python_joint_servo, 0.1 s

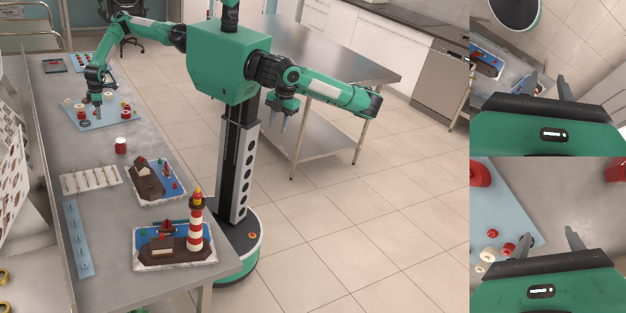R joints 42 87 -68 116 -103 68 -115, 408 -487 118, 1 1 -100, 56 83 1, 71. L joints 106 100 -78 134 -71 110 -143, 306 450 411, 0 -2 -100, 1 100 -2, 40. Torso joints 810. Base. Camera 1384 1017 1085, -68 -47 -56, -62 78 10
right.servo_j([0.738, 1.520, -1.181, 2.025, -1.806, 1.184, -2.008])
right.gripper.move(0.071)
left.servo_j([1.845, 1.746, -1.365, 2.346, -1.241, 1.928, -2.491])
left.gripper.move(0.040)
torso.move(0.810)
base.move(0.000, 0.000, 0.000)

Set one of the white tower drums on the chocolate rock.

right.servo_j([0.704, 1.595, -1.192, 1.948, -1.740, 1.102, -2.136])
